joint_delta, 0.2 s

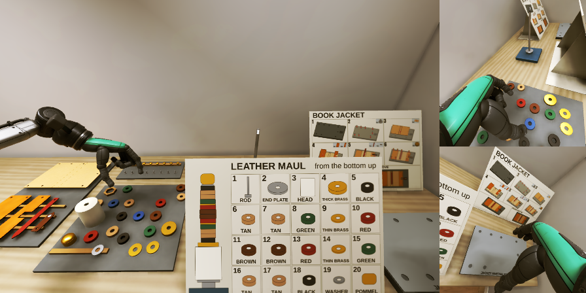R joints 88 110 -55 128 -92 78 -144, 379 -425 251, 0 0 -100, 97 -26 0, 96, tips 15 -12 123, 21 106 124, 4 106 125, -13 107 122, -28 104 102. L joints 101 67 -93 75 134 -74 -31, 527 310 150, -32 -34 -88, -73 68 0, 44, tips 15 -6 124, 15 -87 125, 6 -43 74, -10 -40 66, -22 -39 60. Torso joints 228. Base. Camera 158 6 465, 87 6 -49, 7 -100 -1

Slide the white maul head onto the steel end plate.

R500499500500499500500500 L479528515454510436430501t500500500m499500501r500500500l500500500 B500500500
